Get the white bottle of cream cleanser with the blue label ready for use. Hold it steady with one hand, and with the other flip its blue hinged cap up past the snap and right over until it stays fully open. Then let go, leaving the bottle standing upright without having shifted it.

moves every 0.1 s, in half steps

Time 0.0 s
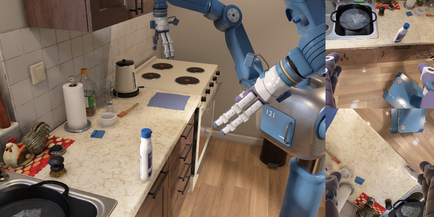C525 R498584564505600503545500410126t500425646i512574647m488574647e575550581 L540580407443574536547493588126t500575645i512426647m488426647e649544428

R504500501 L503500503
R506490505 L504492501
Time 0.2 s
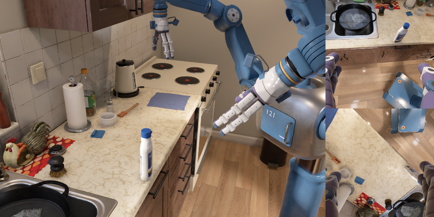C525 R498584564505600503545500410126t500425646i512574647m488574647e575550581 L540580407443574537547492588126t500575645i512426647m488426647e649544428

R506480502e454494462 L504480501e445496483
R506466502e454476462 L504462501e445478483
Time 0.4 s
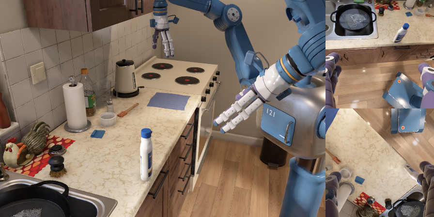C525 R498581564505600503544500410126t500425646i512574647m488574647e575549580 L540577407443574537547492588126t500575645i512426647m488426647e648543428

R506450502e452466460 L504448501e445468483
R507448504e451468459 L507446501e445470483
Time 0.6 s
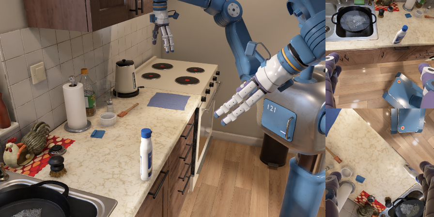C525 R498577564505600503544500410126t500425646i512574647m488574647e575544580 L540573407443574537547492588126t500575645i512426647m488426647e648538428

R507452504e452468460 L506450502e445472483
R506458502e454470462 L506456502e445472483
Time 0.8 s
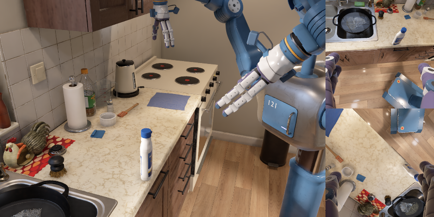C525 R498571564505600503545500410126t500425646i512574647m488574647e575540580 L540567407443574536547492588126t500575645i512426647m488426647e648534428

R506460502e453472463 L504460501e445474483
R506466502e454472464 L504466501e447474482
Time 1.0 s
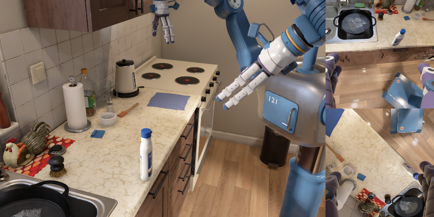C525 R498567564505600503544500410126t500425646i512574647m488574647e575536580 L540563407443574536547492588126t500575645i512426647m488426647e648530429

R506480502e456478469 L504478501e448480480
hold
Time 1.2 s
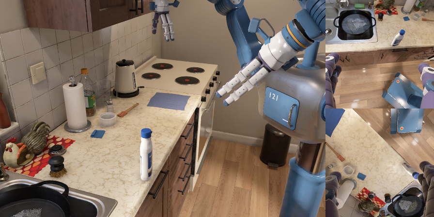C525 R498565564505600503544500410126t500425646i512574647m488574647e575532580 L540561407443574537547492588126t500575645i512426647m488426647e649526428

R507500504 L506498502500500500500
hold
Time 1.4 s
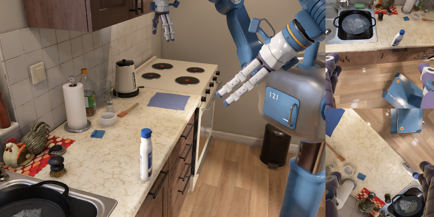C525 R498565564505600503544500410126t500425646i512574647m488574647e575532581 L540561407444574537547492588126t500575645i512426647m488426647e649526428

hold
R502510494497504497500 L502504504501500499500t500498500i500503500m500503500
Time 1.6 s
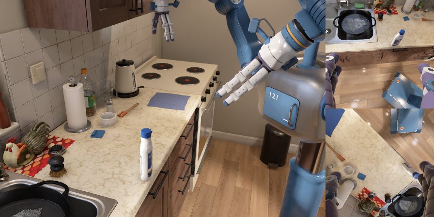C525 R498565564505600503544500410126t500425646i512574647m488574647e575532581 L540561407444574537547492588126t500575645i512426647m488426647e649526428

R499524483493510496500 L499512510503502497500t500488500i500512500m500512500
R491546468487518494500 L490526518504506493500t500488500i500512500m500512500
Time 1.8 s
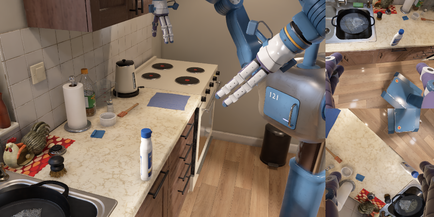C525 R497568561507600500541497409126t500425646i512574647m488574647e574532581 L540563408445574538548491587118t500569646i512433647m488433647e648526428

R485562454483526493500 L483536522505508491500t500489500i500511500m500511500
R481574446478530489500 L479542527506510490500t500493500i500511500m500511500
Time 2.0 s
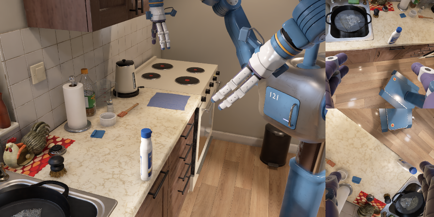C525 R495574557509599495534492406126t500425646i512574647m488574647e572533581 L538566410448575540550488586107t500563646i512438647m488438647e644526429

R483574444477530487500 L478546528508510491500t500494500i500511500m500511500
R490572445475530486500 L479546530508512491500t500495500i500504500m500504500
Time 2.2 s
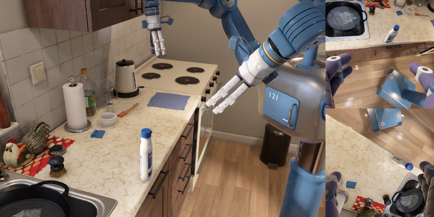C525 R492583549513598484521481404126t500425646i512574647m488574647e569535581 L534573413454576545553483583095t500558646i512446647m488446647e639527429

R493570448475530486500 L481544531508512491500t500494500i500504500m500504500
R496566451476530484500 L482544532508512491500t500498500i500501500m500501500
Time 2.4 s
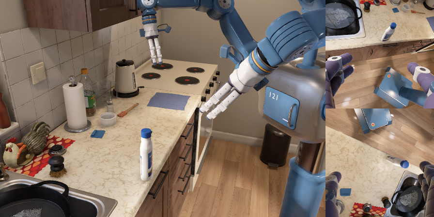C525 R491590544516595474510472404126t500425646i512574647m488574647e566537582 L532577416458577549556479580091t500556646i512447647m488447647e635528429

R497564452476530484500 L479546532508512494500t500497501i500507500m500507500
R499562453476530482500 L481546531510512495500t500499500i500502500m500502500
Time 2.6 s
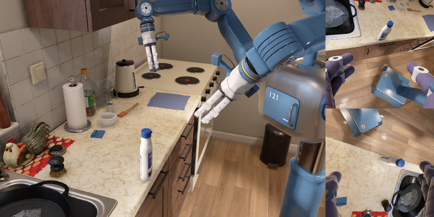C525 R490595539518593467501467406126t500425646i512574647m488574647e563539582 L530581419462576552558476578089t500555646i512449647m488449647e630530430

R502560456476530482500 L479546530508512497500
R503554457476528482500 L481544531508512497500t500487499i500508500m500508500
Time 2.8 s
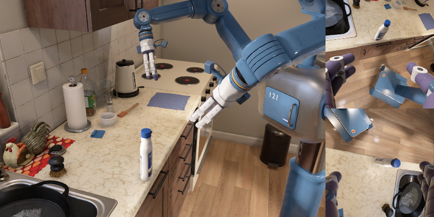C525 R490603533521587456486458410126t500425646i512574647m488574647e561541583 L527587423466575557562472574086t500554646i512450647m488450647e625531430

R503552460476528482500 L482544532510512498500t500498499i500499500m500499500
R505550464476528482500 L482544532508510500500t500494500i500504500m500504500
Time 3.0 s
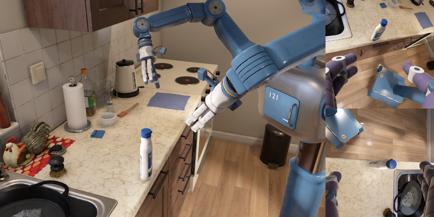C525 R490608528522582447475452416126t500425646i512574647m488574647e559544585 L525592426470573561565469570078t500548646i512453647m488453647e620534430

R507548466478528480500 L481544531508510500500t500504500i500495500m500495500
R505544467478528480500 L479544532509510502500t500503500
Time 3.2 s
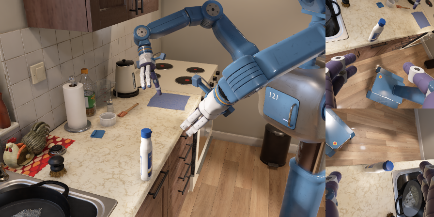C525 R490613524522576439464448423126t500425646i512574647m488574647e557546586 L523596429472572564567467566080t500549646i512452647m488452647e616536430

R504542469478528480500 L481546534509512502500
R505540470476528482500 L481546534509512502500
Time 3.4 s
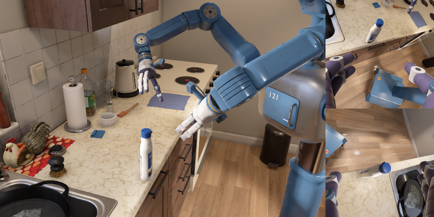C525 R489618519521569431453445431126t500425646i512574647m488574647e555549588 L520601432474570567570466562084t500551646i512450647m488450647e612538431

R507536474476528482500 L481544534510510504500
R506534478478528480500 L481544534509510505500
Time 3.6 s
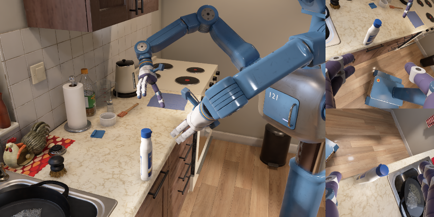C525 R489621516518561423443443441126t500425646i512574647m488574647e553552590 L518606436476567570573464559085t500551646i512449647m488449647e608541431

R506532481478528480500 L482544535507510507500
R506532481478528480500 L482544535509510508500
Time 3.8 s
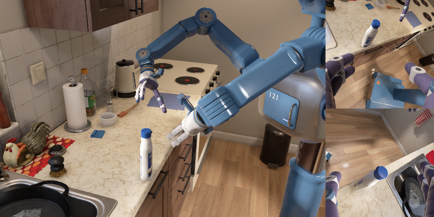C525 R489625513515554417434443451126t500425646i512574647m488574647e552555592 L515611439478565573576464555085t500551646i512449647m488449647e604544432

R505530486478528483500 L482544532509508508500
R505528488478530483500 L482544532509508508500
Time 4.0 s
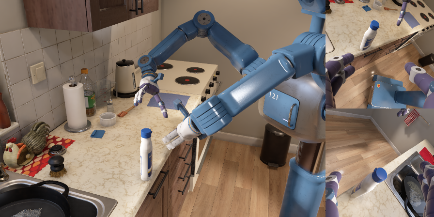C525 R489628510510546412427444462126t500425646i512574647m488574647e551558594 L513616442478562576578465551085t500551646i512449647m488449647e600548432

R506526490479530481500 L482544535509508511500
R507524493481530483500 L484544536509506511500
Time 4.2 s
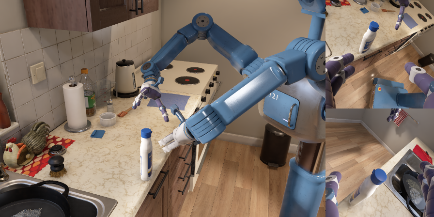C525 R489631508503539408420446474126t500425646i512574647m488574647e550561597 L511620446479559578581466548085t500551646i512449647m488449647e597551432

R505524494481530483500 L482544535508506512500
R505522497482532481500 L484544534508506512500
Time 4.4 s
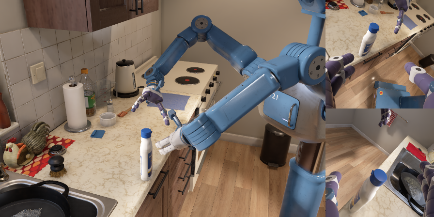C525 R488633506496532405415449487126t500425646i512574647m488574647e550564599 L508625449478556580583468545085t500551646i512449647m488449647e594555433

R507522501482532481500 L482546535509506514500
R509520502483534483500 L482546535508504515500
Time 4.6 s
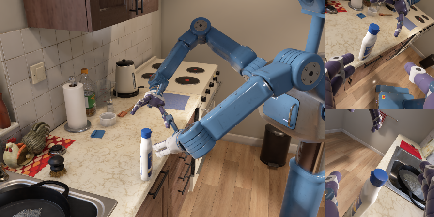C525 R488636505487526404411455500126t500425646i512574647m488574647e550567601 L506630452477552582586470542085t500551646i512449647m488449647e591559434

R509518505485534481500 L484546536508504515500
R512516508486532480500 L486544536507504517500
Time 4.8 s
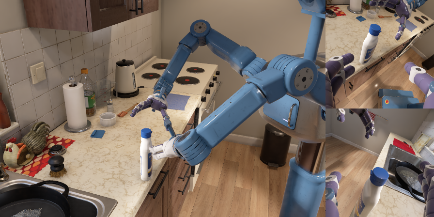C525 R488638504477522405409461513126t500425646i512574647m488574647e550570604 L504635456476549584588474540085t500551646i512449647m488449647e588563434

R515514508486532480500 L485544535507502517500
R516512509489534479500 L485544535507502517500
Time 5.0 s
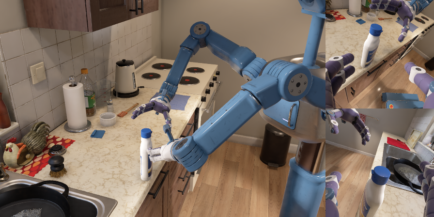C525 R489639504469519407408468524126t500425646i512574647m488574647e551572606 L501639459474546585589478539085t500551646i512449647m488449647e586567435

R516512509492534476500 L486544533505500518500
R518510513493534475500 L486546533505500518500
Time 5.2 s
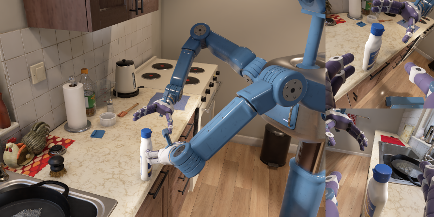C525 R490641503460520410409477535126t500425646i512574647m488574647e551574608 L499644462472542586591483538085t500551646i512449647m488449647e584571436

R519508514496534475500 L485548535502500518500
R519508517499534475500 L488548535502498518500
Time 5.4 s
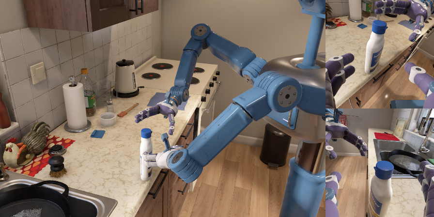C525 R492642503452522415412486545126t500425646i512574647m488574647e552575609 L497649465470540587592488538085t500551646i512449647m488449647e582575437

R520510520500534476500 L488546535504498520500
R520510523502530477500 L489542530502496518500
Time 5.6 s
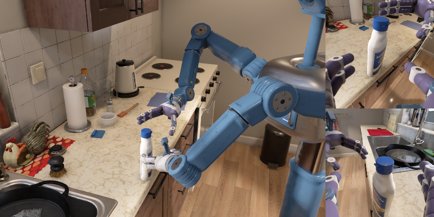C525 R493644504446526420416493555126t500425646i512574647m488574647e552574609 L495654468467536587592493538085t500551646i512449647m488449647e580579438

R519510527505526480500 L493536526499496516500
R516506527505518486500 L498522520501498511500
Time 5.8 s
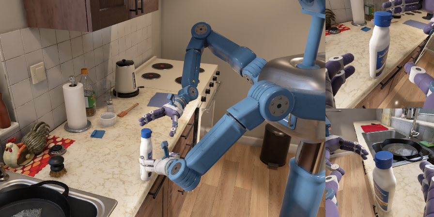C525 R494645504442529424420497560126t500425646i512574647m488574647e552573608 L494658470464535586592497540085t500551646i512449647m488449647e579583439

R514502526504512490500 L502512515500498508500
hold
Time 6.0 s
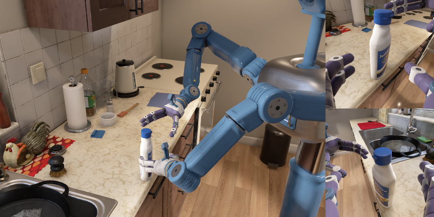C525 R495646505440533427422500563126t500425646i512574647m488574647e552573608 L493660471462534586592500540085t500551646i512449647m488449647e579585439

hold
R508494518501502501500 L506496505
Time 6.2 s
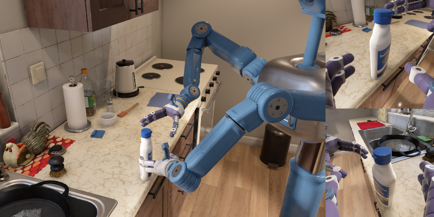C525 R495646505440533427423500563126t500425646i512574647m488574647e552573608 L493660471462534586591501541085t500551646i512449647m488449647e579584440

hold
hold
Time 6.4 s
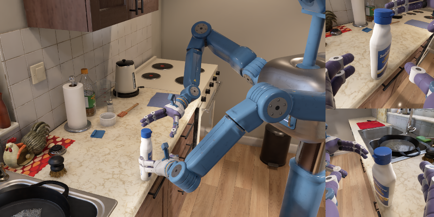C525 R495646505440533427423500564126t500425646i512574647m488574647e552572607 L493660471462534586591500541085t500551646i512449647m488449647e579585440

L507496504
hold
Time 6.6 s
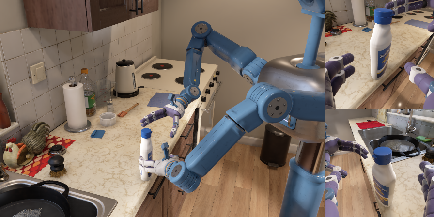C525 R495646505440533427423500564126t500425646i512574647m488574647e552572607 L493660471462534586591500541085t500551646i512449647m488449647e579585440

R508492521
R508490524 L509494505
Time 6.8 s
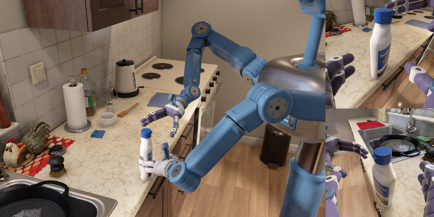C525 R495646505440533427423500564126t500425646i512574647m488574647e552572608 L493660471462534586591500541085t500551646i512449647m488449647e579585440

R510490525
hold
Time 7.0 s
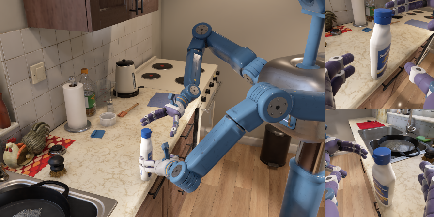C525 R495646506440533427423500564126t500425646i512574647m488574647e553574610 L493660471462534586591500541085t500551646i512449647m488449647e579584440

hold
hold
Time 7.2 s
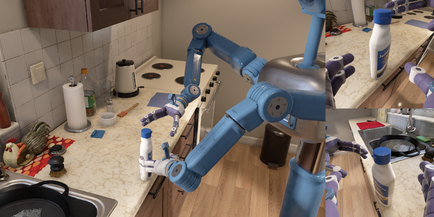C525 R495646506440533427423500564126t500425646i512574647m488574647e553574610 L493660471462534586591500541085t500551646i512449647m488449647e579584440

R504496520 L504500514t500496500i500503500m500503500
R498500520 L500504527500502500500t500495500i500501500m500501500
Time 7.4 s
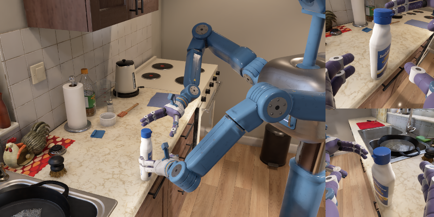C525 R494646506440533427423500564126t500425646i512574647m488574647e553574610 L493660472462534586591500540082t500550646i512450647m488450647e578585440

R490504520503502500500 L491514549501502499500t500488500i500507500m500507500
R481508521 L484522563501502499500t500498500i500501500m500501500
